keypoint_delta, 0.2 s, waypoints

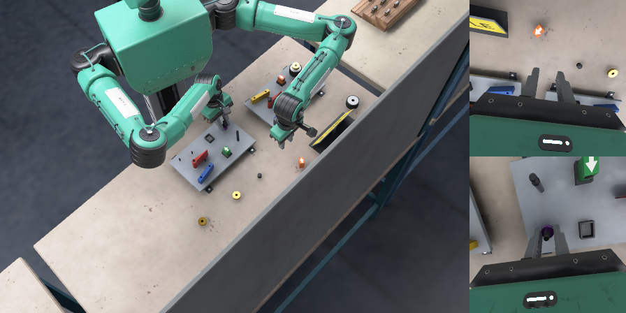R -125 1502 949, 19 97 -18, -71 1 -71, 21. L 93 1413 818, 0 100 0, -71 0 -70, 30. Camera 2420, -5 88 48, 100 6 0

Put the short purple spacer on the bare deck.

R500502500496499498503499504 L500500500
